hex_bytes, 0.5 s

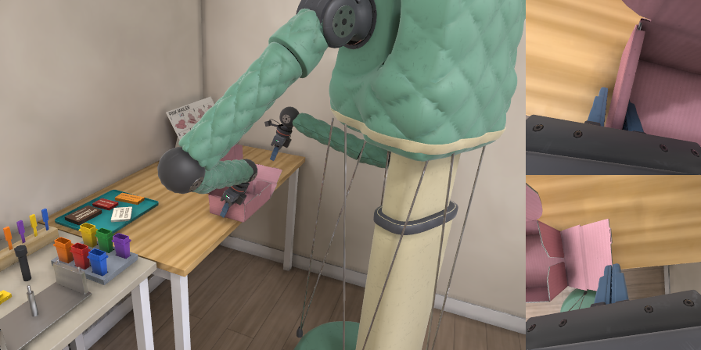R 69 664 1754, -30 95 11, 31 -1 95, 0. L -121 776 1426, -38 92 13, 42 4 91, 19. Base. Camera 798, 1 39 92, 100 -3 0

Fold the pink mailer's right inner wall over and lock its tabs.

7F582188F7AA836940F4480A8307DF7557F5801DA7800800800
